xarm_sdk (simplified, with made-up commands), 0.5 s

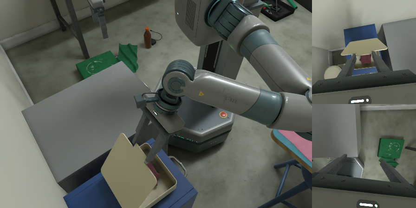R 469 -200 190, 0 0 -100, 4 -100 0, 128. L 531 488 241, 44 9 -89, 19 -98 0, 60. Base. Camera 618 797 893, -23 -55 -81, -91 41 -2
right.set_servo_cartesian([469.2, -200.2, 189.9, 180.0, -0.1, 2.6])
right.set_gripper_position(850)
left.set_servo_cartesian([530.8, 488.0, 240.6, -180.0, -26.6, 11.0])
left.set_gripper_position(398)
base.move(0.0, 0.0, 0.0)

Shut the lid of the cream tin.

right.set_servo_cartesian([469.4, -200.3, 189.7, 180.0, -0.1, 2.6])
left.set_servo_cartesian([456.6, 472.7, 141.9, -180.0, -26.0, 10.9])
left.set_gripper_position(370)
